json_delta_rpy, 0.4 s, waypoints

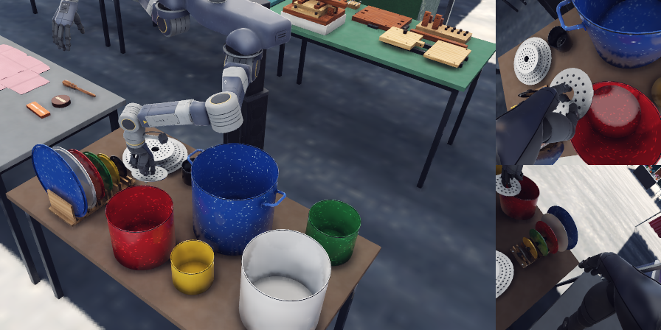R 403 -404 520, -12 -8 -99, 81 57 -14, 96, tips 15 -12 123, 21 106 124, 4 106 125, -13 107 122, -28 104 102. L 484 187 280, 47 24 -85, 71 46 53, 30, tips 23 -76 101, 23 -131 109, 4 -110 125, -10 -38 59, -21 -37 54. Base. Camera 987 1302 1345, -51 -58 -64, -78 63 5

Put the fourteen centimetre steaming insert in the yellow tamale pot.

{"right": {"position": {"x": 0.1, "y": 0.4, "z": 0.9}}, "left": {"position": {"x": 5.9, "y": 136.9, "z": 12.1}, "rotation": {"roll": 0.7, "pitch": -0.9, "yaw": 25.7}, "grip": 0.30, "thumb": {"thumb_x": 0.7, "thumb_y": 0.2, "thumb_z": -0.2}, "index": {"index_x": 10.6, "index_y": -9.2, "index_z": -9.0}, "middle": {"middle_x": -6.0, "middle_y": 12.5, "middle_z": 2.1}, "ring": {"ring_x": -0.2, "ring_y": -0.5, "ring_z": -0.3}, "little": {"little_x": 0.6, "little_y": -0.1, "little_z": 0.2}}, "base": {"forward": -0.3, "left": 0.2, "turn_left": 0.0}}
